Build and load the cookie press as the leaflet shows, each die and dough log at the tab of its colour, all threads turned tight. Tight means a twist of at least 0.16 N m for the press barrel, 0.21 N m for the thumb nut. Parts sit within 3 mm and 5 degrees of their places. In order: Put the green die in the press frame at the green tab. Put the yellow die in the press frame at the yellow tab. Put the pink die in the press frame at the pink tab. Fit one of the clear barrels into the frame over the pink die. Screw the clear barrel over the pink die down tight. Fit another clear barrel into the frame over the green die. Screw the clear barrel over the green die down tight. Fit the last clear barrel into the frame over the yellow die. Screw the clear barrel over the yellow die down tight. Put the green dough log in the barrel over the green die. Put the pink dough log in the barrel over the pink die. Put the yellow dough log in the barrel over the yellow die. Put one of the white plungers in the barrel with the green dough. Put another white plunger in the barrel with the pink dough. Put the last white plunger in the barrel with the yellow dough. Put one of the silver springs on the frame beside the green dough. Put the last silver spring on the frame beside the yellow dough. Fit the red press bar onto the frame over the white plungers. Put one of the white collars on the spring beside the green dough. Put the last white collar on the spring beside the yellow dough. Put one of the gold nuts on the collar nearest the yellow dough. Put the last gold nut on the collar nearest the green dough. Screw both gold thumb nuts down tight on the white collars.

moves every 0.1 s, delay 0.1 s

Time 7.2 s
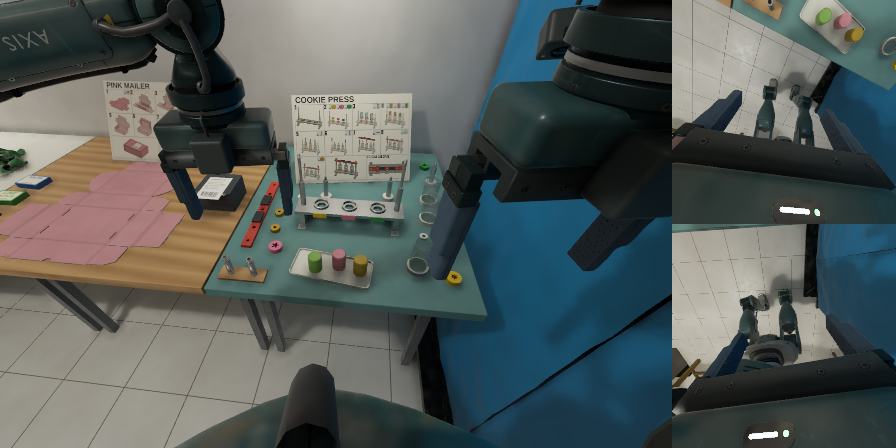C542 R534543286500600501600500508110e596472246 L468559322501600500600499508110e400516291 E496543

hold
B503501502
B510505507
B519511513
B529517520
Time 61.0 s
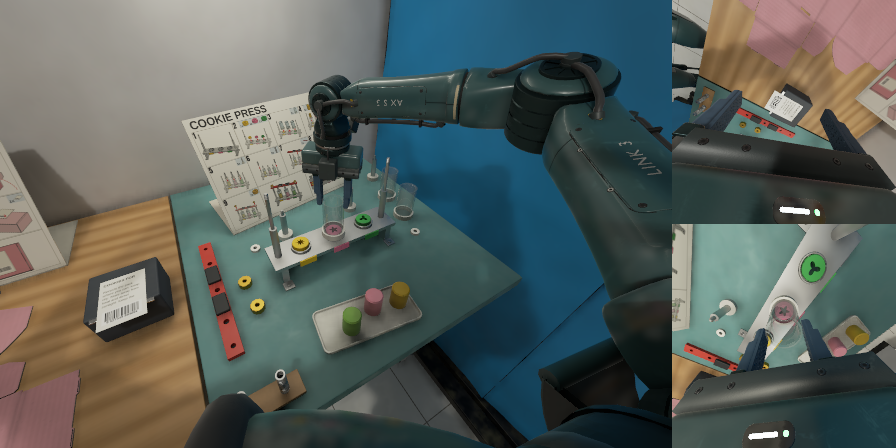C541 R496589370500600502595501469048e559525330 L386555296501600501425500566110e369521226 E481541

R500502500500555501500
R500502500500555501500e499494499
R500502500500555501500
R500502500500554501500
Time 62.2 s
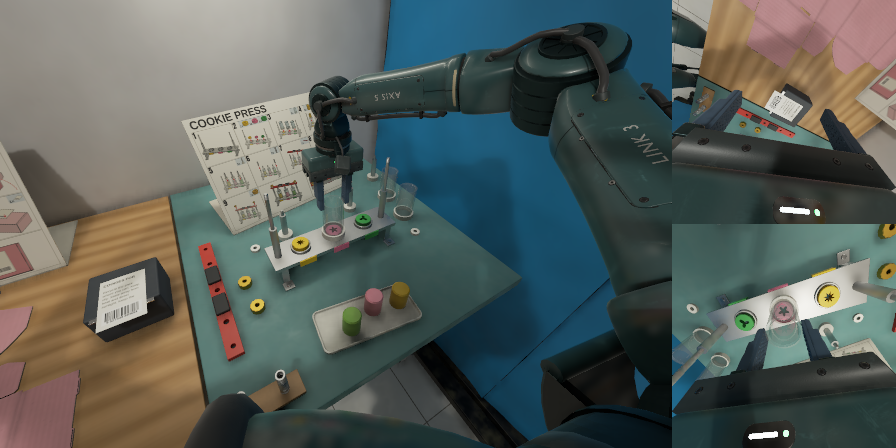C541 R496590370499600501406500466048e557518328 L386555296501600501425500566110e369521226 E481541

R500501500500554501500
R500501500499555501500e498499500
R500501500500555501500e500502501
R500501500500554501500
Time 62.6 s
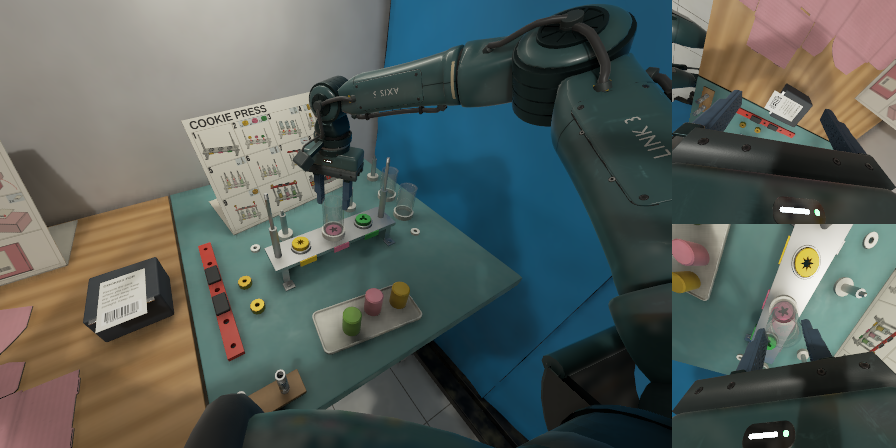C541 R496589370500600501411499546048e555515328 L386555296501600501425500566110e369521226 E481541

R500501500500554501500e501502501
R500501500500555501500
R500501500500555501500
R500501500500555500500
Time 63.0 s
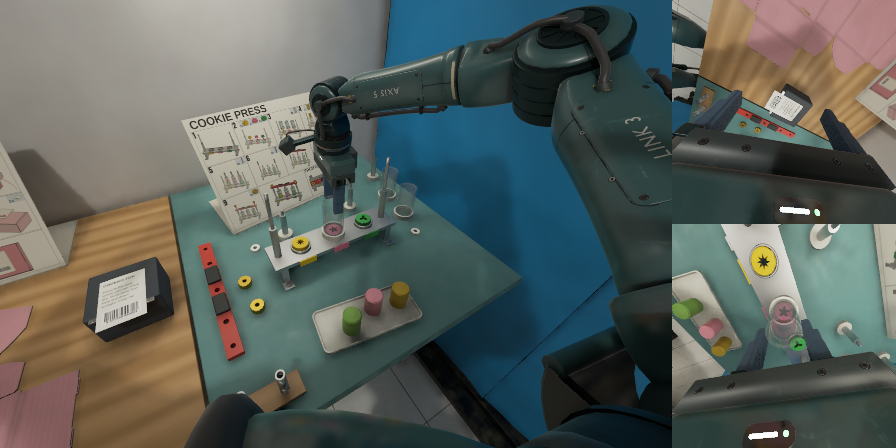C541 R496590370499600501473499596048e555515328 L386555296501600501425500566110e369521226 E481541

R500501501500551500500
R500501501500532500500
hold
hold
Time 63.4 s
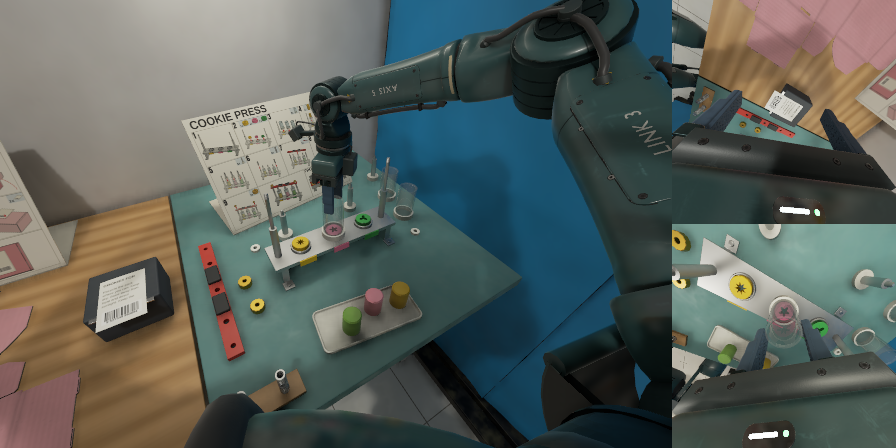C541 R496590370499600501531499595048e554513327 L386555296501600501425500566110e369521226 E481541

hold
R500501501500500500510
hold
hold
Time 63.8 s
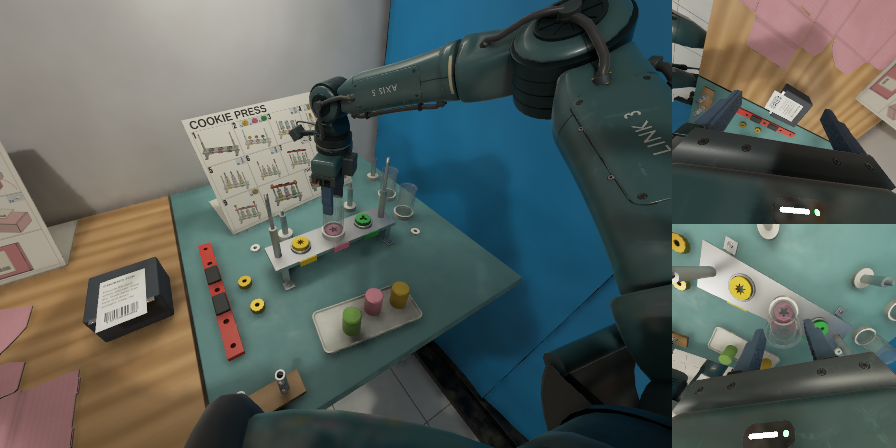C541 R496590370499600501531499595057e554513327 L386555296501600501425500566110e369521226 E481541

hold
R500500499500487500500
R500500499500463500500
R500500500500448500500
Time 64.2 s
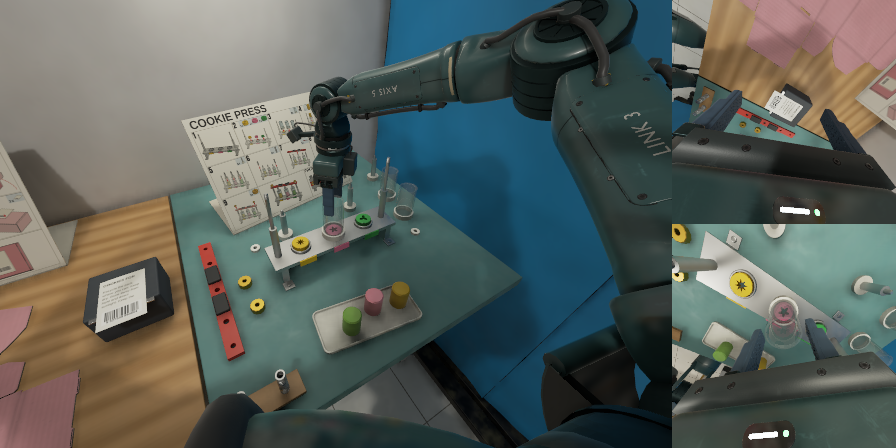C541 R496590370500600501516499599058e554514327 L386555296501600501425500566110e369521226 E481541

R500500500500443500500
R500500500500442500500
R500500500500441500500
R500500500500442500500
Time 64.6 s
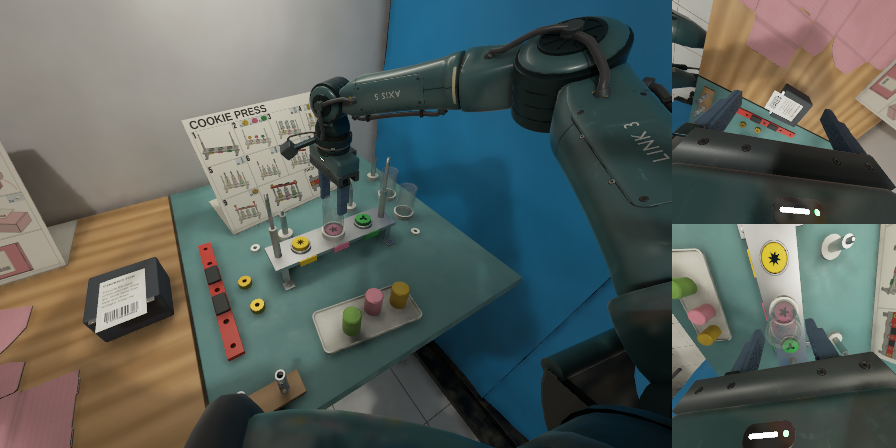C541 R496590370499600501435499576058e556517328 L386555296501600501425500566110e369521226 E481541

R500500500501443500500
R500500500501442500500e502503501
R500500500500442500500
R499499501500442499500
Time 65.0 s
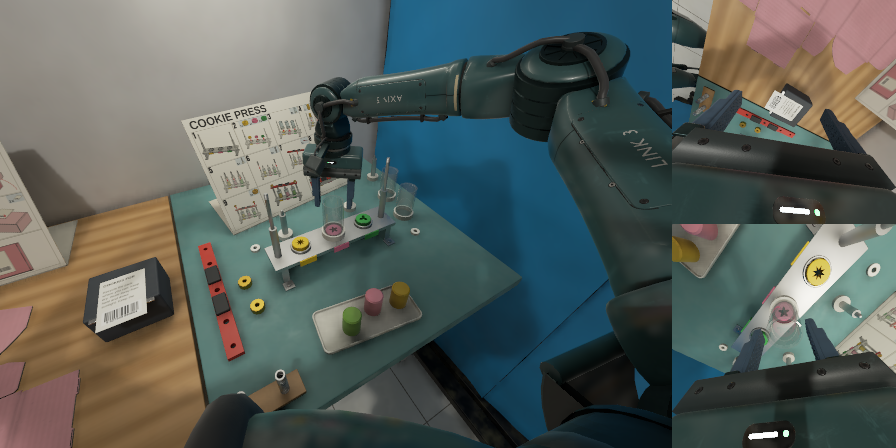C541 R496590370499600501400499499058e558520329 L386555296501600501425500566110e369521226 E481541

R500500500500442499500
R500500499500442500500
R500500500500442500500
R500500500500442500500e501504501
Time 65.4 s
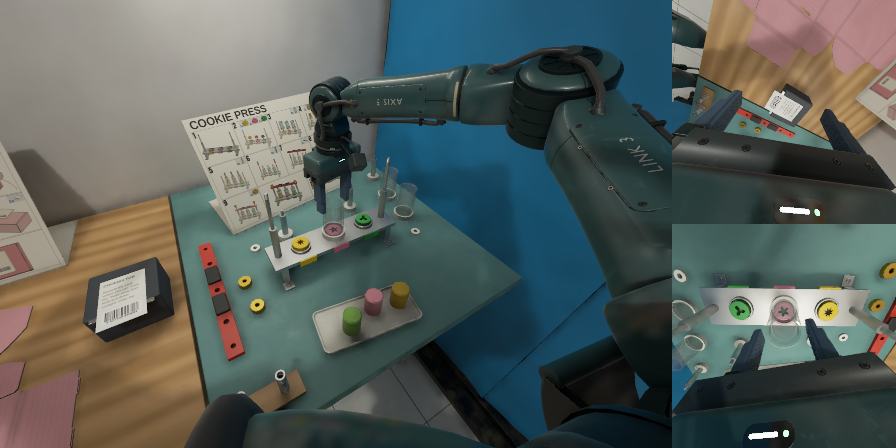C541 R496590370499600501437501423058e559523329 L386555296501600501425500566110e369521226 E481541

R500500500500442500500
R500500500500442500500
R500500500500442500500
R500500500500455500500
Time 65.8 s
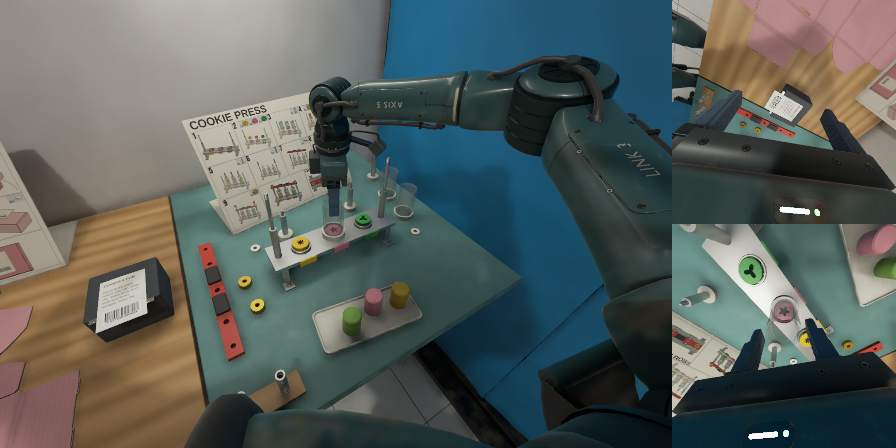C541 R496590370499600501519502402058e559525330 L386555296501600501425500566110e369521226 E481541

R500500500500478500500
hold
hold
R500500500500500500483
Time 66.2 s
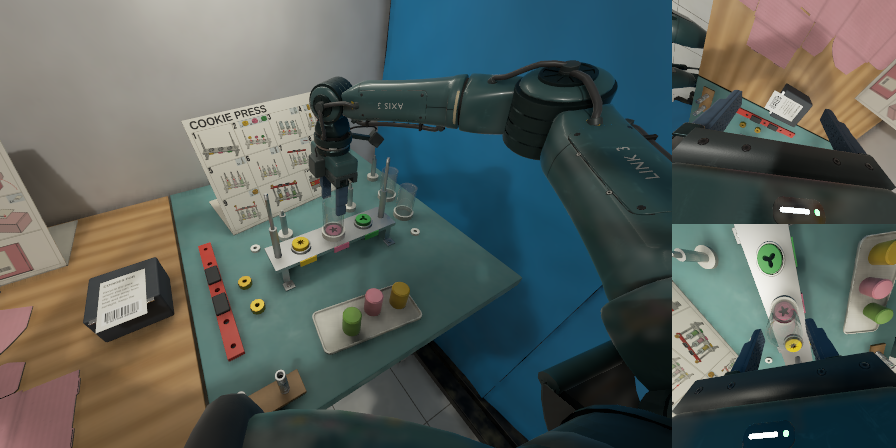C541 R496590370499600501548502412058e560527330 L386555296501600501425500566110e369521226 E481541

hold
hold
hold
R500500500500505500500
